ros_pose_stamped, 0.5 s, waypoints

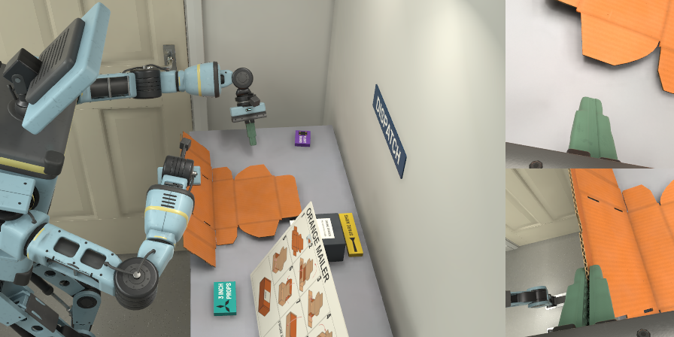R 433 36 1010, -3 66 -75, 100 0 -3, 3. L 660 325 908, 12 -54 -83, -99 -11 -8, 0. Base. Camera 527 -1294 2200, 6 75 -65, 100 -8 0
right_pose: {position: {x: 0.4330, y: 0.0364, z: 1.0104}, orientation: {x: -0.664, y: -0.659, z: -0.239, w: 0.260}}
right_gripper: {position: 0.0027}
left_pose: {position: {x: 0.6596, y: 0.3251, z: 0.9084}, orientation: {x: 0.706, y: -0.647, z: 0.237, w: 0.163}}
left_gripper: {position: 0.0000}
base: {forward: 0.0000, left: 0.0000, turn_left: 0.000}

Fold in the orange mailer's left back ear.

right_pose: {position: {x: 0.4372, y: 0.0723, z: 0.9204}, orientation: {x: -0.636, y: -0.684, z: -0.308, w: 0.181}}
right_gripper: {position: 0.0000}
left_pose: {position: {x: 0.6502, y: 0.3160, z: 0.8903}, orientation: {x: 0.760, y: -0.575, z: 0.259, w: 0.157}}
base: {forward: 0.0002, left: 0.0002, turn_left: 0.000}
